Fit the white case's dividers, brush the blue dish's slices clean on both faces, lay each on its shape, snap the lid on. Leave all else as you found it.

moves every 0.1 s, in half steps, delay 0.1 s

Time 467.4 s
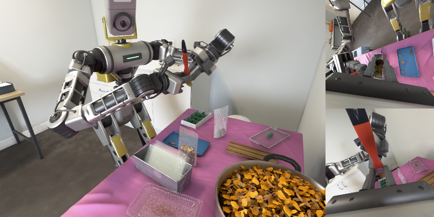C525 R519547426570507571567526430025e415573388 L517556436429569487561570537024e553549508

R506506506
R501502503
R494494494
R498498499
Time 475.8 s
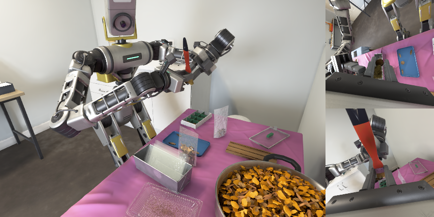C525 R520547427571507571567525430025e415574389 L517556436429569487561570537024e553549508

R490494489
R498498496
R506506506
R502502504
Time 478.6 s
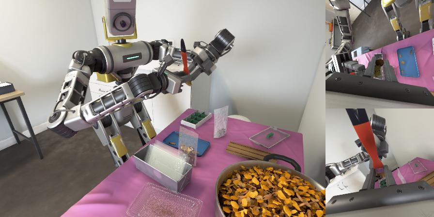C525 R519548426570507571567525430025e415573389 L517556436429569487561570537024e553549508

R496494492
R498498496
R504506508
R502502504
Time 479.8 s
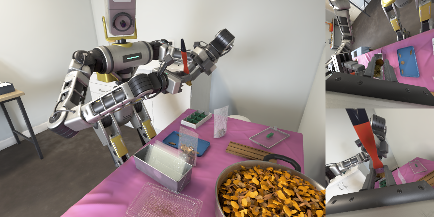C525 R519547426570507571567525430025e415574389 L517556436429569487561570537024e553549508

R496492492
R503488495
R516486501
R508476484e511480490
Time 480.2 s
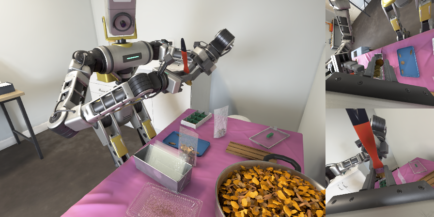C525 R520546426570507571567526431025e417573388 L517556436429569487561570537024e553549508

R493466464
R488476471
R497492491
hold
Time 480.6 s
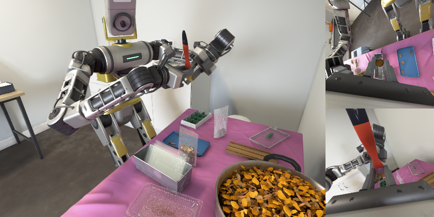C525 R520541421570507571567525430025e417569387 L517556436429569487561570537024e553549508

R500500500
hold
R500500500
hold
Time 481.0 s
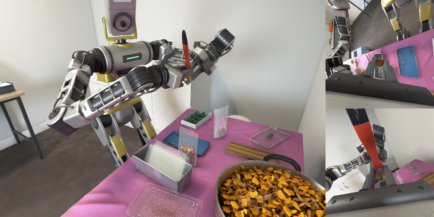C525 R520541421570507571567525430025e417569387 L517556436429569487561570537024e553549508

hold
hold
R495504497508504491500 L500500500496488507500
R492510495517506482500 L498500499493474514500
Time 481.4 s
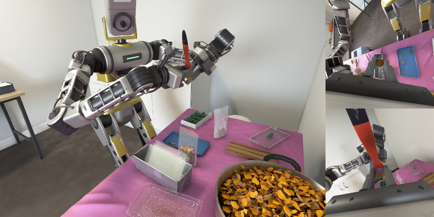C525 R520541421571506570567525430025e416571387 L517556436429569485560571537024e553550510

R490510493519508479500 L498498499491468518500
R487510494519508479500 L498498499492468519500
R488510492520506480500 L500500500493468522500
R488510492521506478500 L501500498493470522500
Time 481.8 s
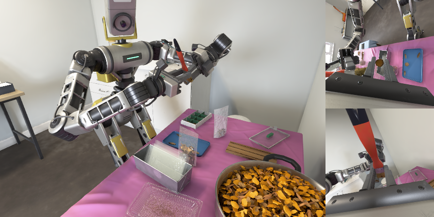C525 R517543419574485565567525430025e411583395 L517556436426557464540580545024e555558521

R488510492520508480500 L501500498495470523500
R485512497519508482500 L498498499495472523500
R474522526510504488500e473540542 L498498499496484514500
R466532552e456528534
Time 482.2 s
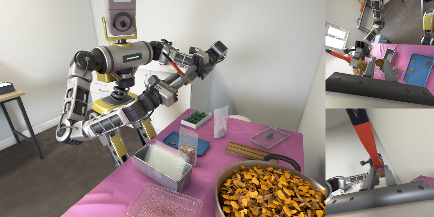C525 R514546419574465558567525430025e407594405 L517555435428543446517587547024e555565530

R483520544e474514519
R505502525e502504504
R515498517e514502500
R515500514500500500500e512502500
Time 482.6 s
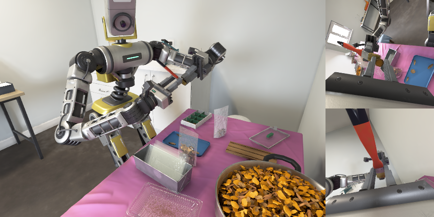C525 R511549427573464558567525430025e406596407 L517555435428542446516587547024e555565530

R508492503e508496496
R501488496e503492492
R499498497
R501510506
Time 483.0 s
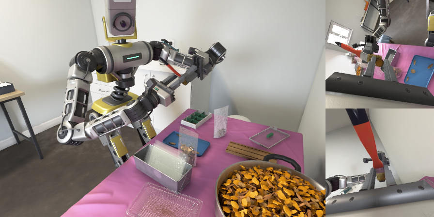C525 R513548428573464558567525430025e406595406 L516555435428543446516587547024e555565529

R502502501
R499490494
R499498497
R501510506
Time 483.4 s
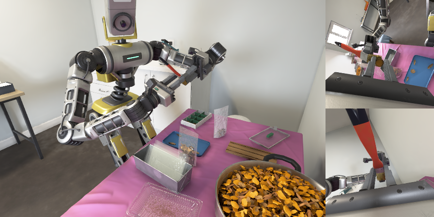C525 R513548427573464558567525430025e407595406 L516555435427543446516587547024e555565529

R501502503
R498490496
R498496499
R502510504
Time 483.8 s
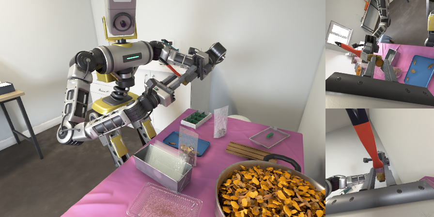C525 R513548428573464558567525430025e406596407 L516555435428543446516587547024e555565529

R502504501
R499490494
R498496499
R501510506
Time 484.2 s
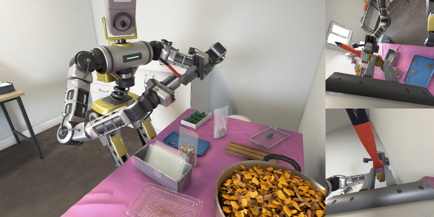C525 R513548427573464558567525430025e407596407 L516555435428543446516587547024e555565529

R501502503
R499490494
R499498497
R501510506
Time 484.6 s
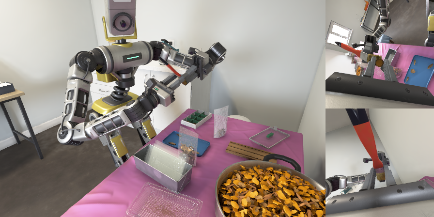C525 R513548427573464558567525430025e407596407 L516555435428543446516587547024e555565529

R501502503
R499490494
R501498498e499496494
R501510506e497502501
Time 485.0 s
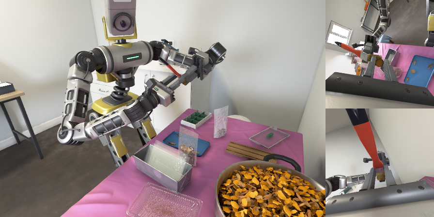C525 R513548427573464558567525430025e407596407 L516555435428543446516587547024e555565529

R501502503e498500499
R499488494
R499496497
R501510506
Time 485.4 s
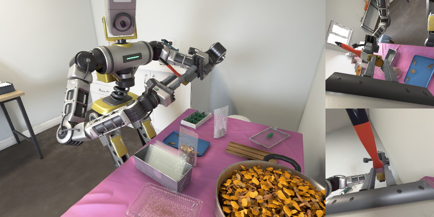C525 R513548427573464558567525430025e406595406 L516555435428543446516587547024e555565529

R501504503
R499490494
R499496497
R501510506
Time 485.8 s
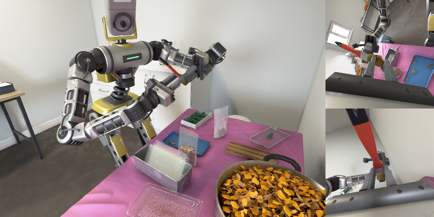C525 R513548427573464558567525430025e407595406 L516555435428543446516587547024e555565529

R501504503
R499490494
R499496497
R501510506
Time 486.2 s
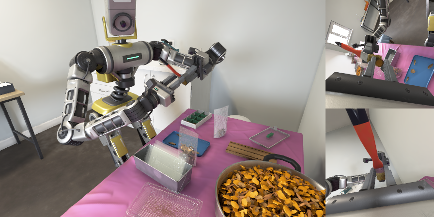C525 R513548427573464558567525430025e407596406 L516555435427543446516587547024e555565529

R501504503
R499490494
R501496498
R503510507
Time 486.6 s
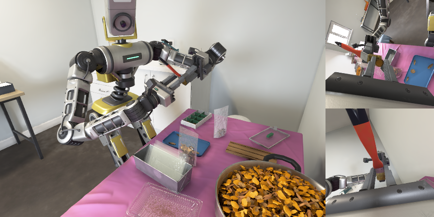C525 R513548427573464558567525430025e407596407 L516555435427543446516587547024e555565529

R501504503
R499490494
R499496497
R501510506
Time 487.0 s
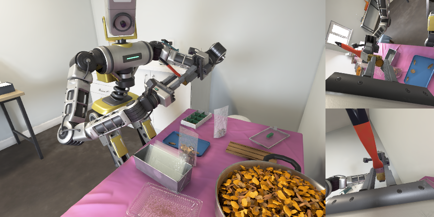C525 R513548427573464558567525430025e407596407 L516555435428543446516587547024e555565529

R501502503
R499490494
R499498497e497494493
R501510506
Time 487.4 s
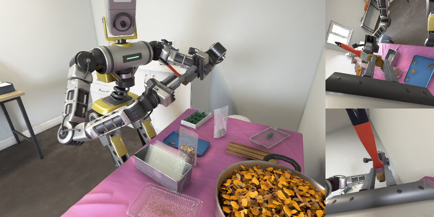C525 R513548427573464558567525430025e407596406 L516555435428543446516587547024e555565529

R501502503
R497490493
R490496489
R490508486
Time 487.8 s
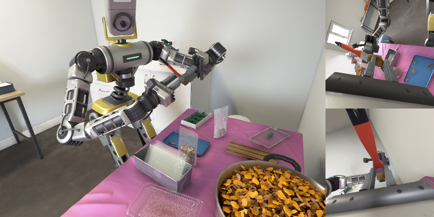C525 R512548427573464558567525430025e406595406 L516555435428543446516587547024e555565529

R506496461
R522476438
R518478454
hold
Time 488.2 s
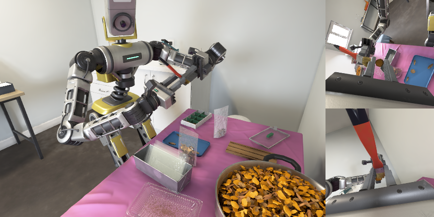C525 R514546418573464558567525430025e410593403 L517555435428543446516587547024e555565529

hold
hold
hold
R500500500
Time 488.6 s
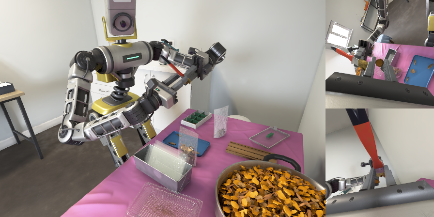C525 R514545417573464558567525430025e410593403 L516555435427543446516587547024e555565529

hold
hold
hold
hold
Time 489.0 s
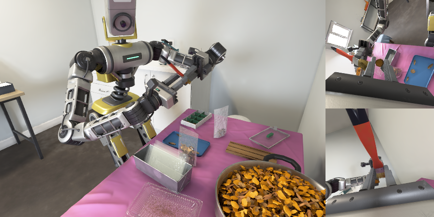C525 R514545417573464558567525430025e410593403 L516555435427543446516587547024e555565529

hold
hold
hold
R499488494 L507512512503500495500
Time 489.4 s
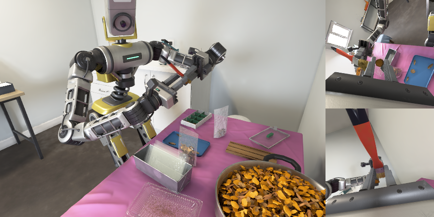C525 R514545417573464558567525430025e410593403 L516555435427543446516587547024e555565529

R494476487499500502500 L513526523507500490500
R485464483487494513500e485444450 L522544543512500482500e508486539
R475458479474488526500 L533560560519502474500
R465456480467488536500 L539570568523502469500
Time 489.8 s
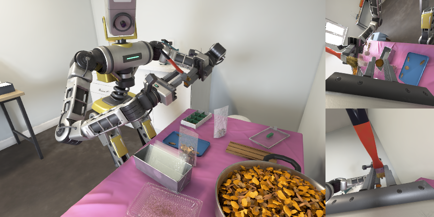C525 R512539414574473562568525431025e408582394 L520563442433554449525581553024e556562537

R460460481467488536500 L541576572522502467500
R467472485472490527500 L541576572523502465500
R478484490483494518500 L541576572525502466500
R489492495493498507500 L541576572525502466500
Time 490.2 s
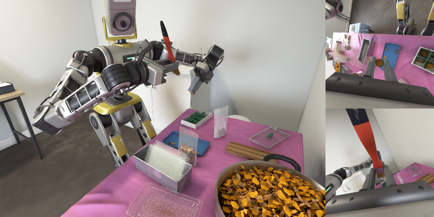C525 R505532411571505570567525430025e405565385 L529579458449577461544562565024e556560549

L541576572524502468500
L542574571524502468500e494486542
L542576571525502466500
L540578567525502466500
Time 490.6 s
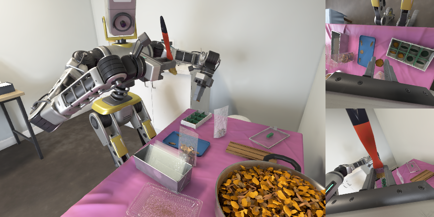C525 R504531410571507570567525430025e405565385 L539596474470593478558536573024e554558558

L539580564524502468500
L537580557523502469500
L529576547521502471500
L517560528515502481500
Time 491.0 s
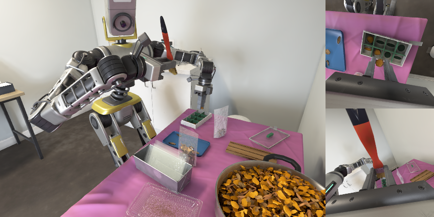C525 R504531410571507570567525430025e405565385 L547614488493600495564508576024e552559562

L505540511505502492500
L502520501502500497500
L500506500
hold
